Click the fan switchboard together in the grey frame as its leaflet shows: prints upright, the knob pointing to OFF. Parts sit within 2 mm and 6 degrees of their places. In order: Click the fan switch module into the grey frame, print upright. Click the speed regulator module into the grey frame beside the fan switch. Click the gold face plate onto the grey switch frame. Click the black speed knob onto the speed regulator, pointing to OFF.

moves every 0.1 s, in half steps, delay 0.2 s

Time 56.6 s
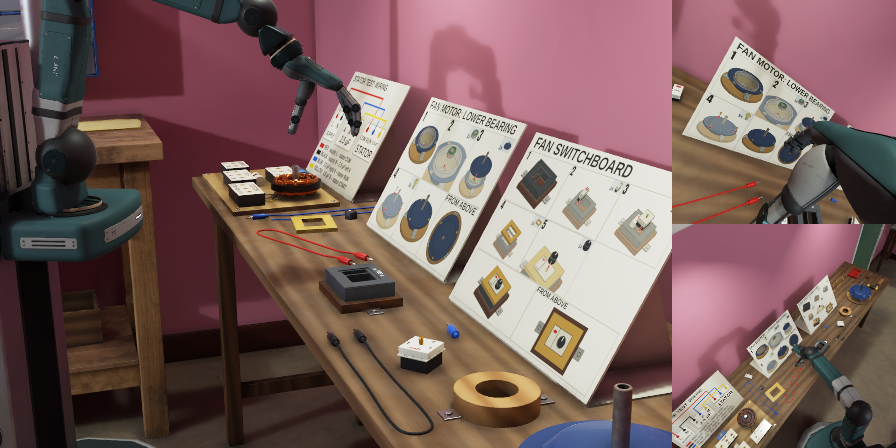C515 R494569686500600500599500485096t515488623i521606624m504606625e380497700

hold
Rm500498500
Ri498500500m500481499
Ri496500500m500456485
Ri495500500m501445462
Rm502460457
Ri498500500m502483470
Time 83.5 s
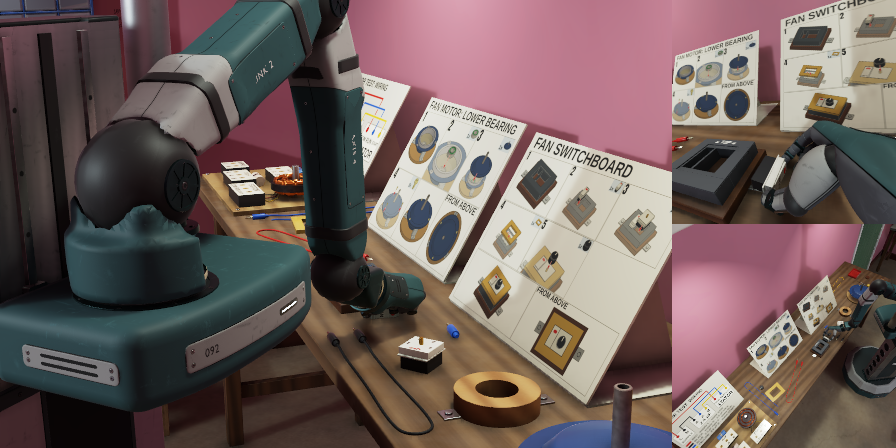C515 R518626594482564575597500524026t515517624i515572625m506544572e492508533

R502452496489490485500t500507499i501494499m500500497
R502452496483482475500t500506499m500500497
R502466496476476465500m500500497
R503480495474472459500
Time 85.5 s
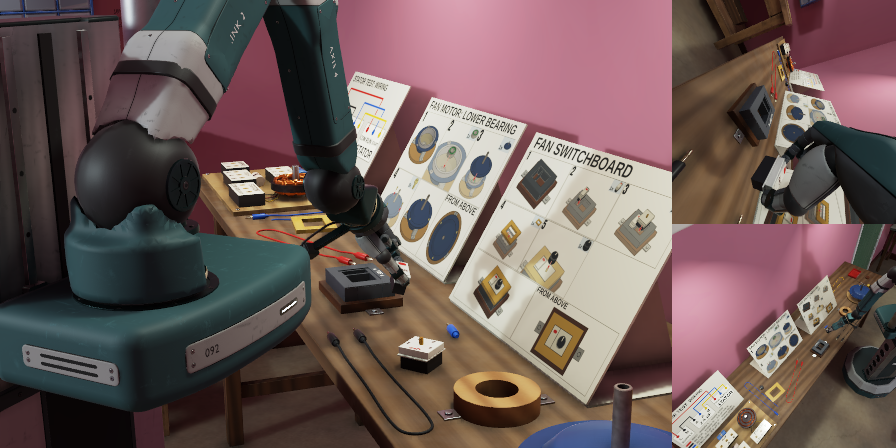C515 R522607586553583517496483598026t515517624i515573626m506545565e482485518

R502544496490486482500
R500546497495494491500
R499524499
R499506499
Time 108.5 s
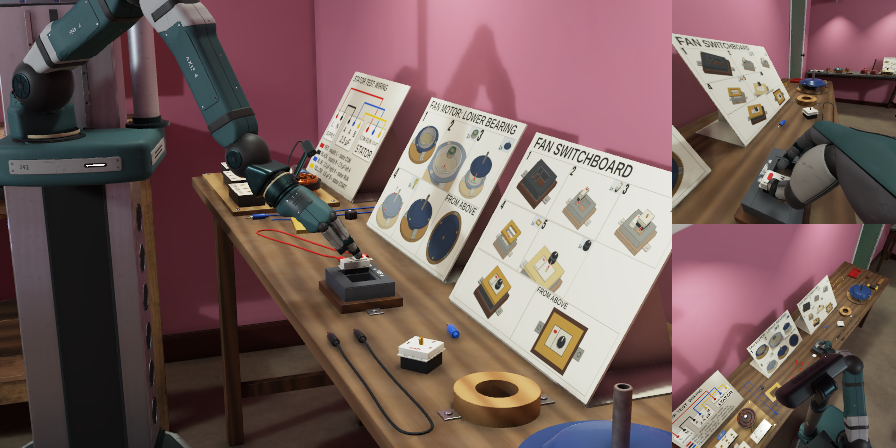C515 R506610624562576519528501404007t516531623i516564624m507543573e420500668

Rt499504500i500495500
Rt499504500i500494500
Rt500504500i501494500
Rt500504500
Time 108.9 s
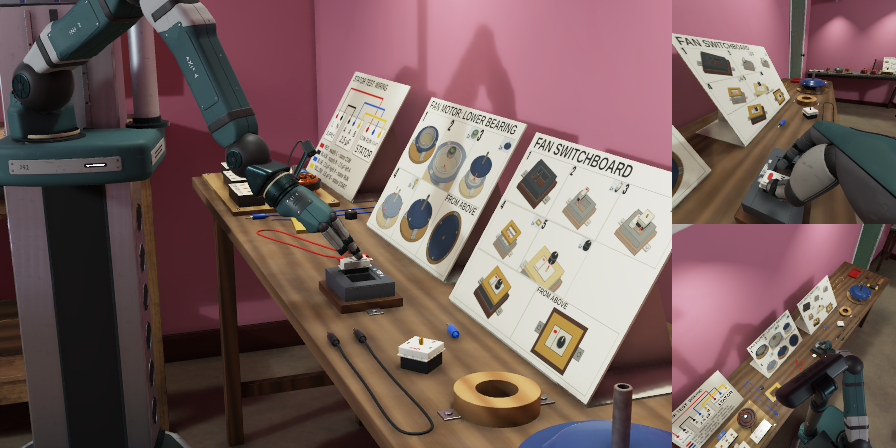C515 R506610624562576519528501404008t516531624i516564626m507544574e420500668

Rt500501500i500497499
Rt501505499i501493498m500500498
Rt500501499i500498499m499500500
R500502500t501505498i501495498m500500498
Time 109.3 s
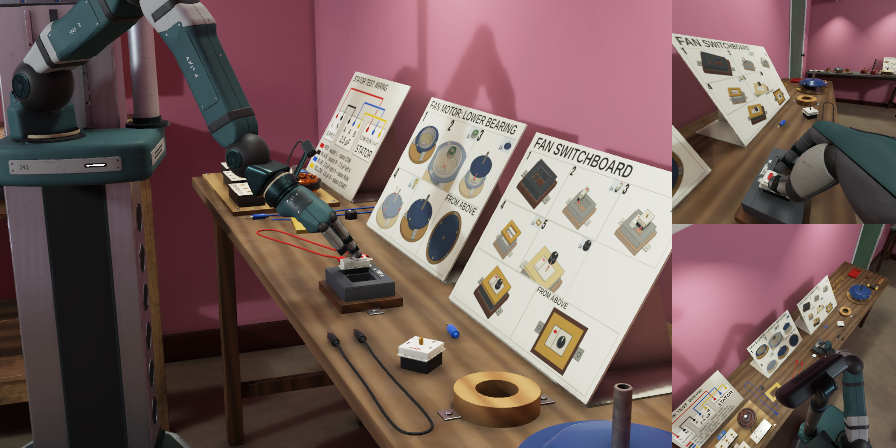C515 R506610624562576519528501404000t515536624i516557625m507544574e420500668

R500506500t500509497i501492497m500500497
R500510500t501510497i502491497
R498518500t500505499i501495499m500500497
R498530500t500508497i501493497m500500497
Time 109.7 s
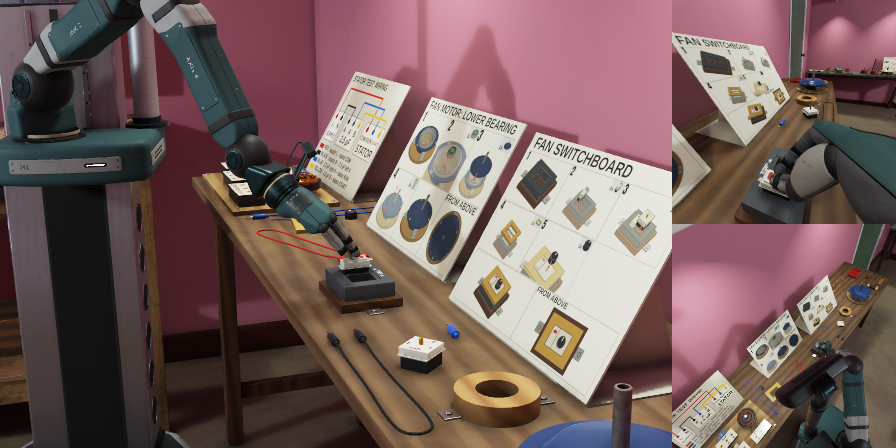C515 R506611624562576519528501404000t516539623i517552624m506544573e420500668

R500530498t498496502i499506502m500499504
R500532498
Rt496495502i498508502
R502524500t495494501
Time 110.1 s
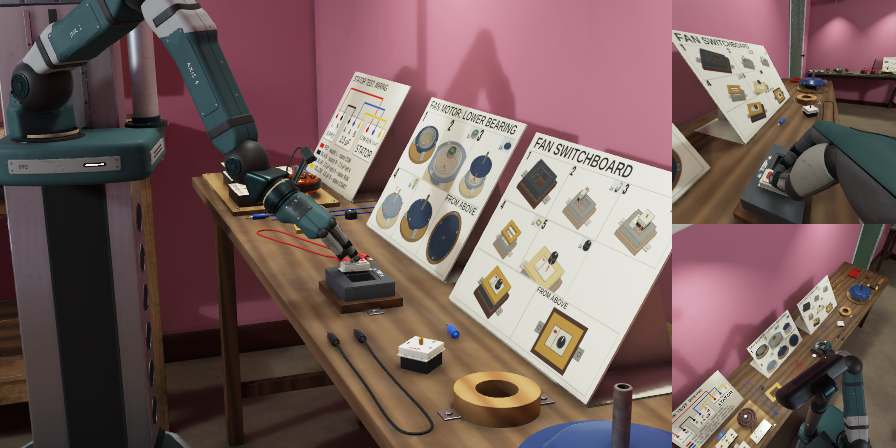C515 R506613624562576519528500404000t518540623i517551624m506544570e421502667

Ri498508502
Rt495493502
R500520498t497498501i499503501
R500506500t498504499i500497499m500500498
R500492500t499507498i501494498m500500497
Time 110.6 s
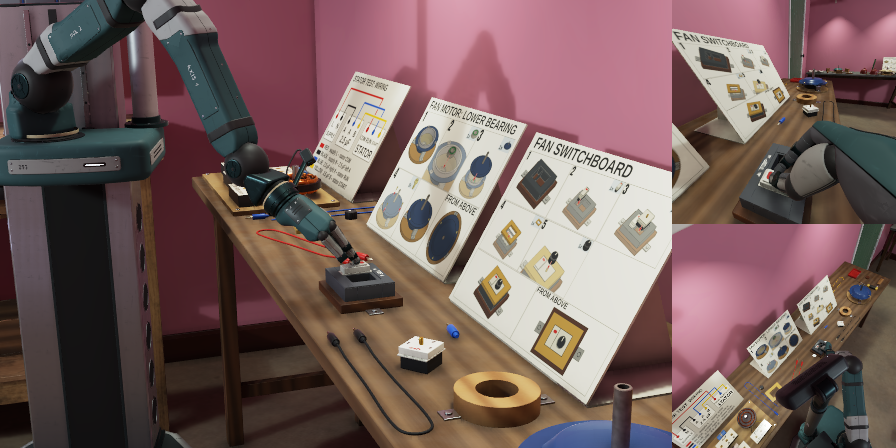C515 R506614624563576519528500404000t517540623i517553624m506543574e422503667

R500488500t498501499i500499499m500500498
Rt499491501i499509501m500500501
Rt499484501i498516501m500500502
Rt500485501i499515501m500500502
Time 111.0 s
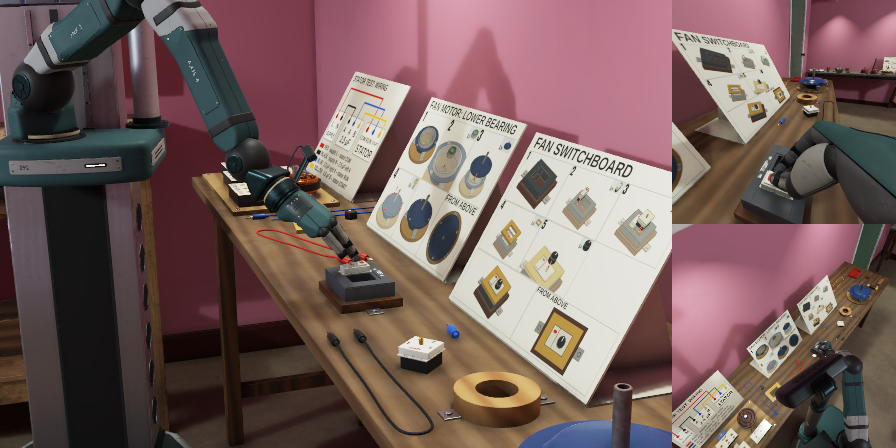C515 R506612624562576519529501404000t516541623i517553624m506543572e421501668

hold
Rt500496500
hold
R500502500
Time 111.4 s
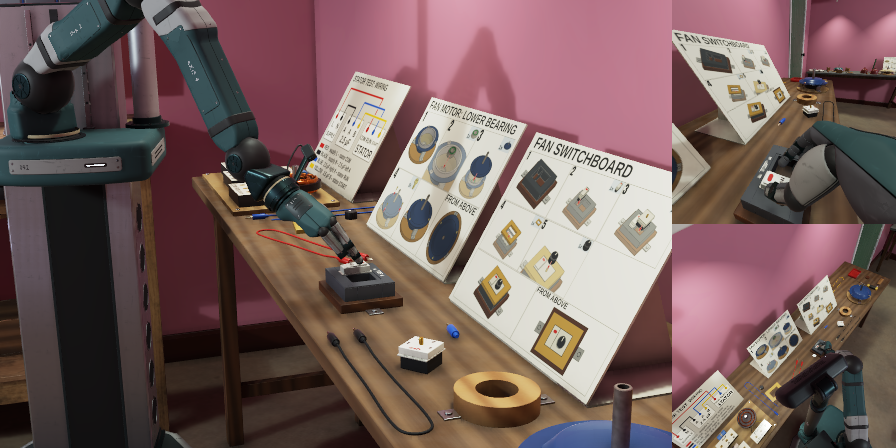C515 R506612624562576519529501404016t515525624i515569625m507543574e421501668

R500512500
R500520500
R500520498
R500512498
hold
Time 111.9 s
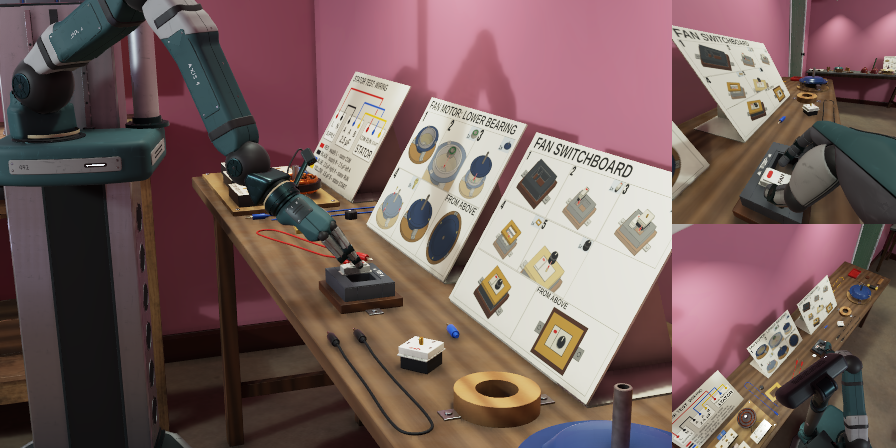C515 R506614624562576519529501404017t515524624i515569625m507543574e422503667

hold
Rt500504500i500496500
hold
Rt500504500
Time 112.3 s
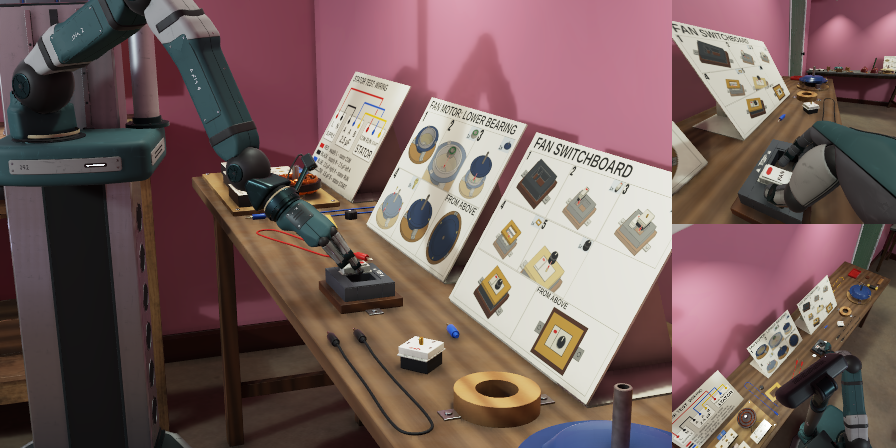C515 R506616624562576519528501404017t515524624i515569625m507543574e422504667

Rt500504500i500496500
hold
Rt500498500i500496500
R500500500t499500500i499500500
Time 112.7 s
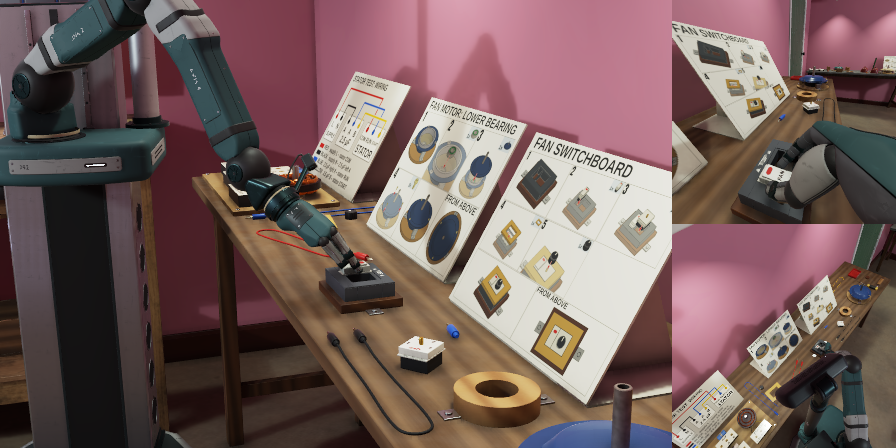C515 R506616624562576519528501404010t515529624i516565625m507543574e422504667

Rt501508498i501493498m500500499
Rt501517495i502486495m500500497
Rt502521493i503481493
Rm500500497
R500496500m500500497
R500494500m500500497
R500494500m500500497
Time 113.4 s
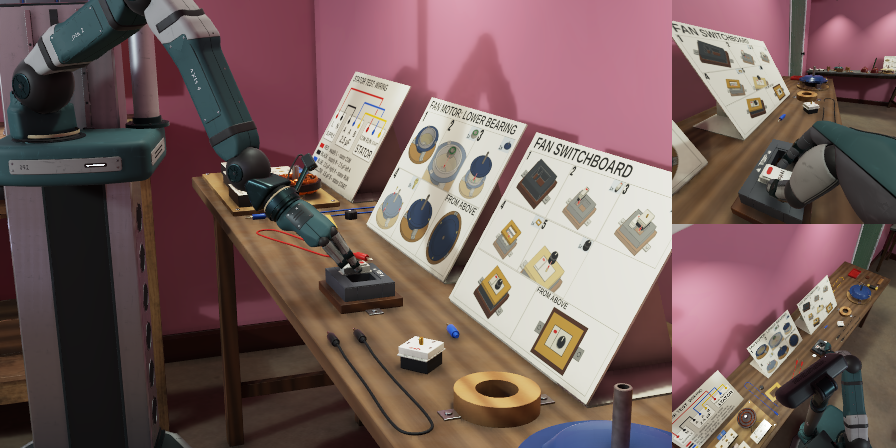C515 R506616624562576519528501404007t515531624i515562625m507543571e422504667

hold
Rt502519494m500500497
hold
Rt501514496i502486496
Rt501505499i501495499m500500501
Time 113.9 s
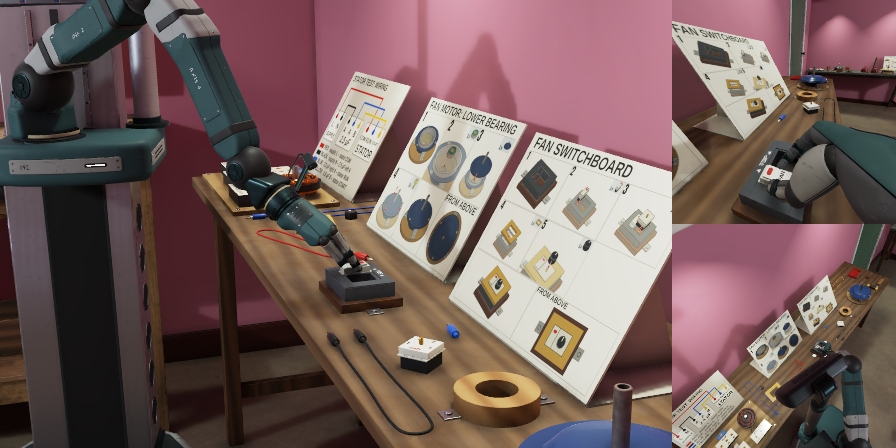C515 R506616624562576519528501404007t515531624i515562625m507543567e422504667

Rt500499500i500501500m500500502
Rt500497500i500503500
Rt501496500i500505500
Rt500497500i500503500
Rt500497500i500503500m500500502
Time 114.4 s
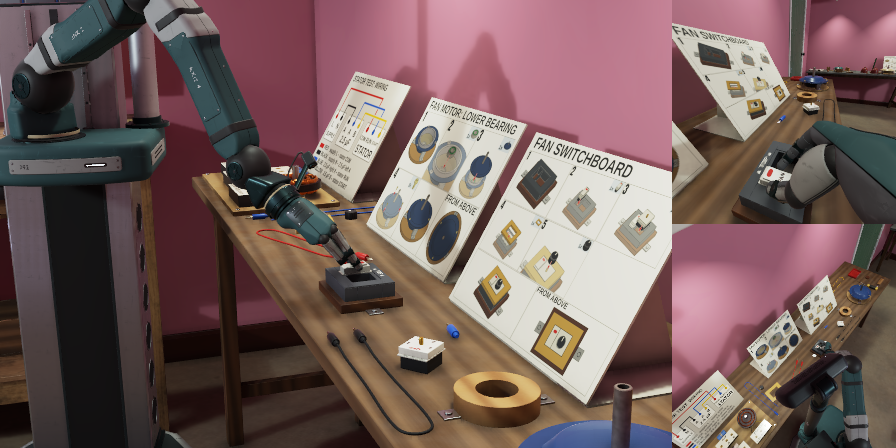C515 R506615624562576519528501404010t515529624i515564625m507543567e422503667

Rm500500505
R498498500t500494500i500506500
R498488500t500483500i499518500m499500504
R500474504498498500500
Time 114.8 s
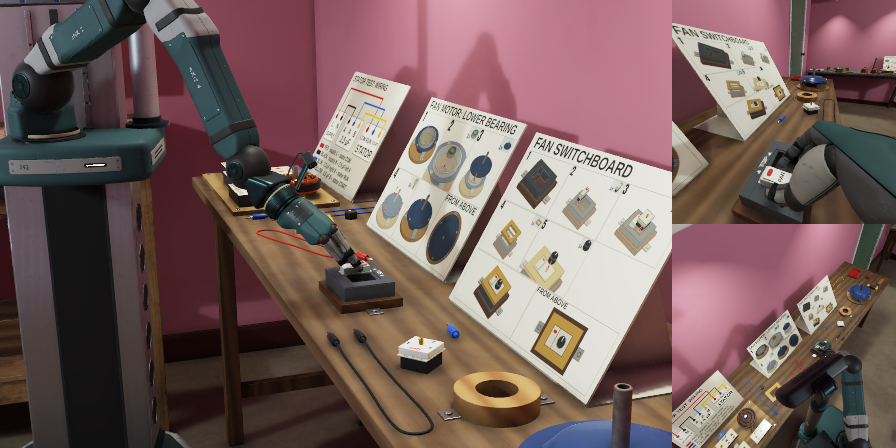C515 R506615624562576519528501404015t515525624i515568625m507543569e422503667

R503458526494490506500i500511500m500500502
R507452554488478512500
R508462584480466516500
R506480606474456519500
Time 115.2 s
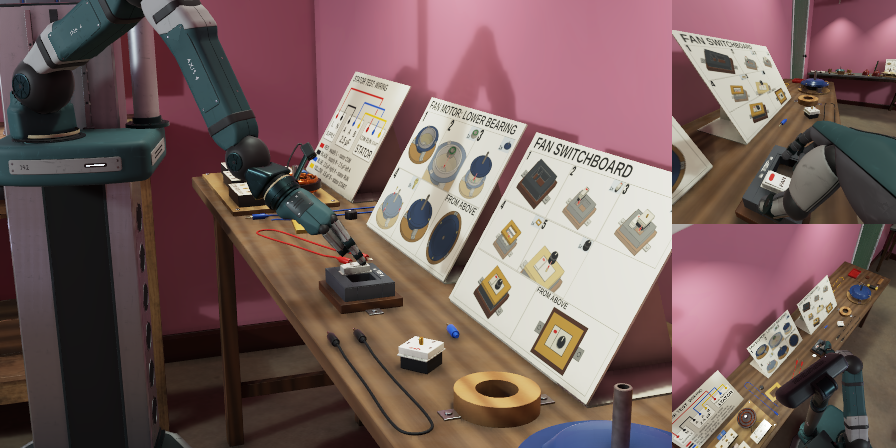C515 R506610626560578519532499405039t515510624i515585625m506543574e420499669

R504488616472452521500
R499490618470450521500
R496490616470450519500
R492490614470450517500
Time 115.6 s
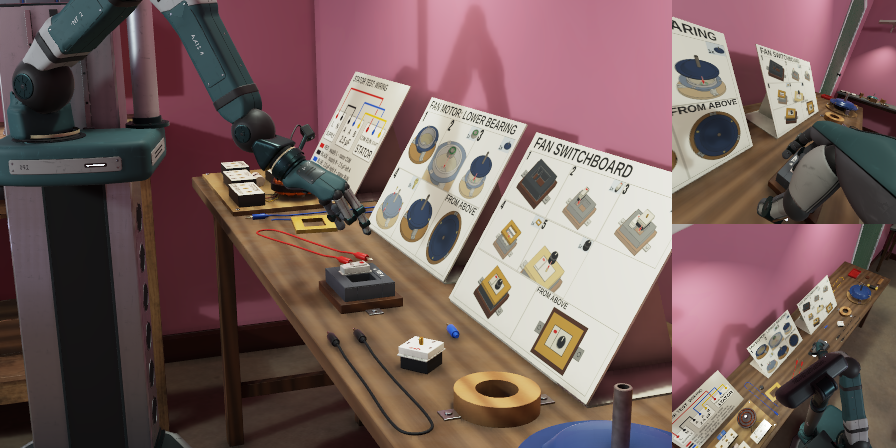C515 R506605644545587520555490417041t515508624i515586625m507543574e418491679

R488492614470448517500
R482492612470448515500
R478490610472450513500
R474492605472450511500
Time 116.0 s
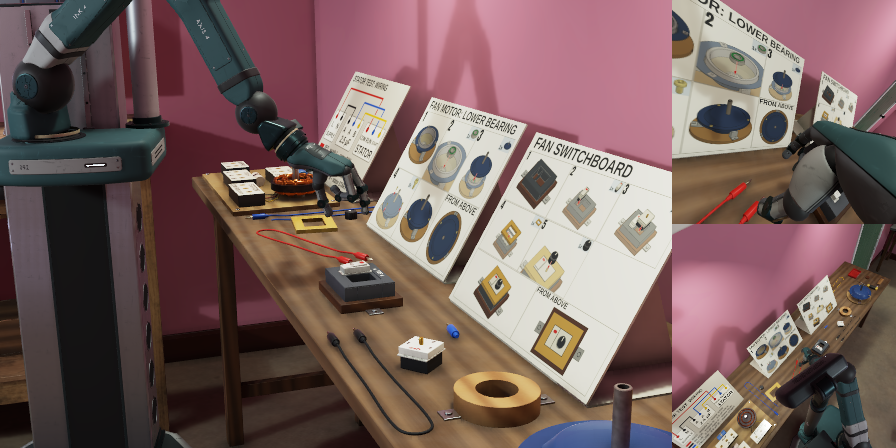C515 R503603670524596510586484451041t515508624i515586625m507543574e416485689

R470494603470448511500
R466494599470448511500
R462492597470448509500
R460492593470448507500
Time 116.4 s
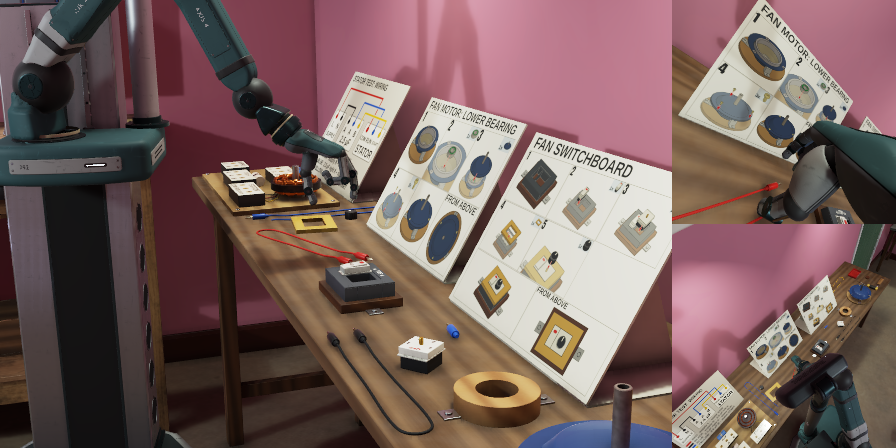C515 R497601691515599495598485491041t515508624i515586625m507543574e413480699

R458494585472450505500
R458494577476454505500
R463496565478460504500
R469496551484468502500
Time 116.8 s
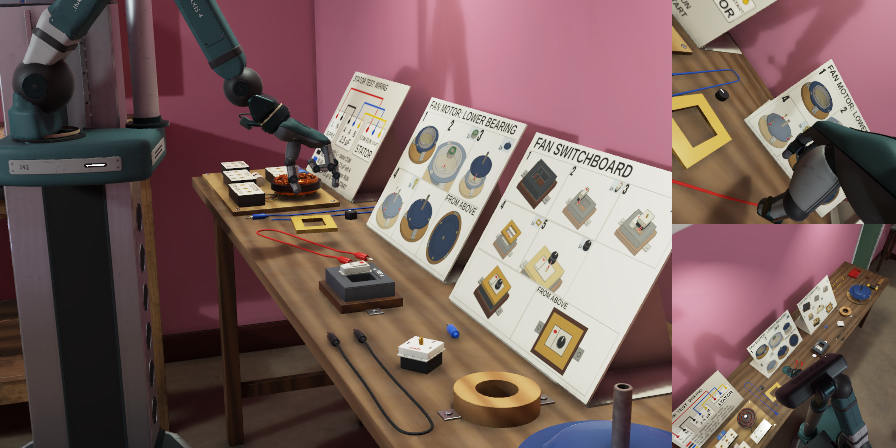C515 R488600709515596478595493531041t515508624i515586625m507543574e407476707

R481498532492482502500
R494500514498494502500
hold
hold
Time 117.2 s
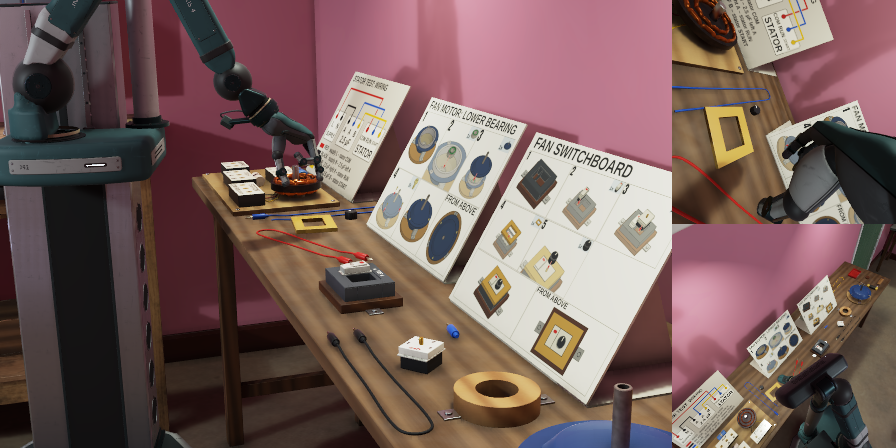C515 R482599718519593469585500553041t515508624i515586625m507543574e403474711

hold
hold
B501500500
B505500501
B510500503
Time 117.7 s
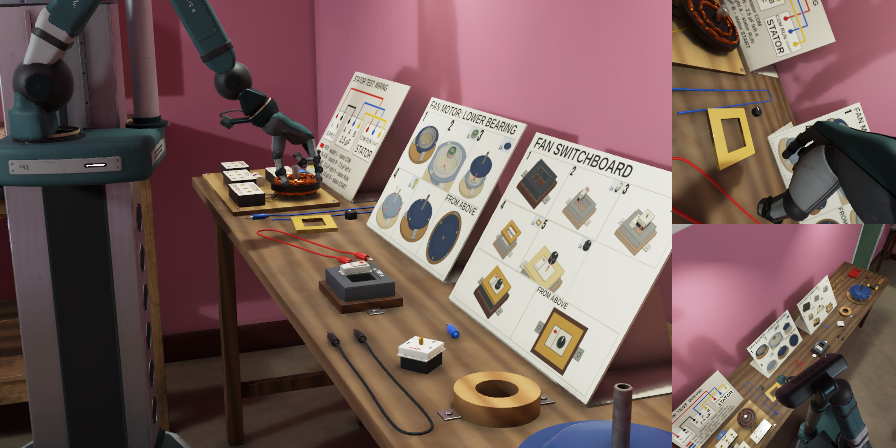C515 R482599719519593470585500553041t515508624i515586625m507543574e403474711

B515500504
B520500505
B525500507
B530500508
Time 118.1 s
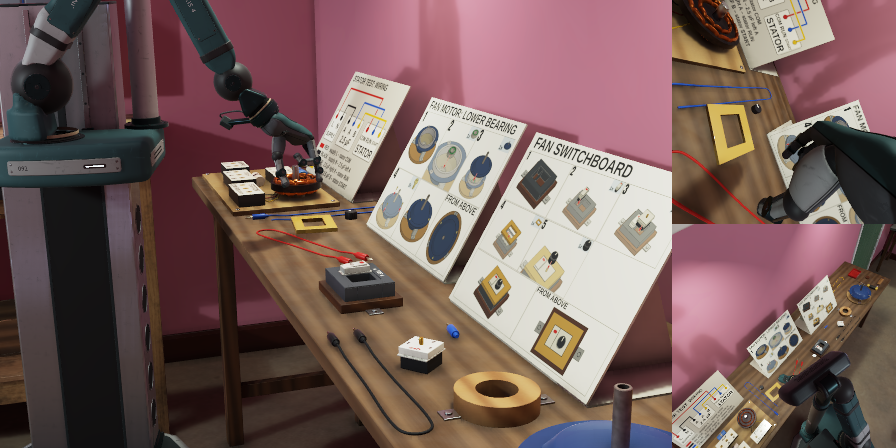C515 R482599716519593470585500553041t515508624i515586625m507543574e404474708

B535500509
B539500510
B543501512
B548501513
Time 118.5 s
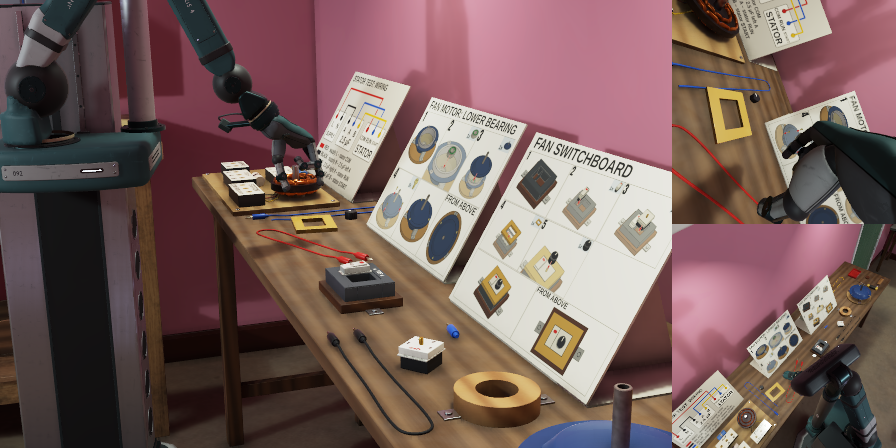C515 R483599706520593470583500555041t515508624i515586625m507543574e404474696

B552501512
B555501512
B559501513
B562501514
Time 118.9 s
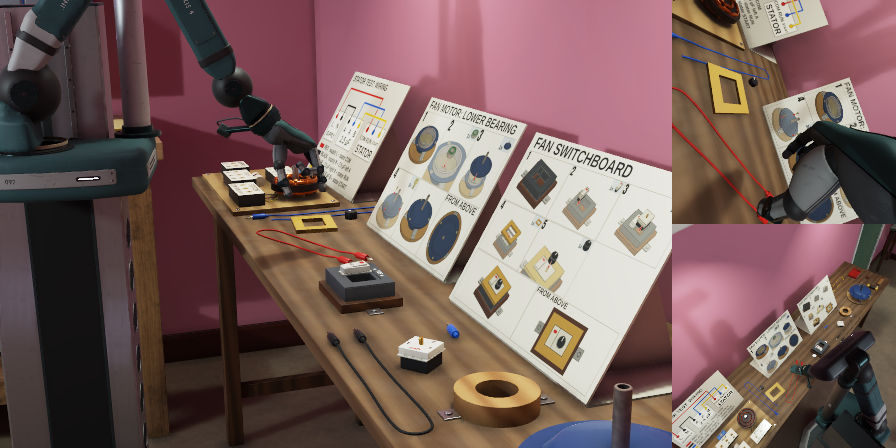C515 R484599693521593471581500558041t515508624i515586625m507543574e407474677

B564501516
B567501516
B569501517
B571501517
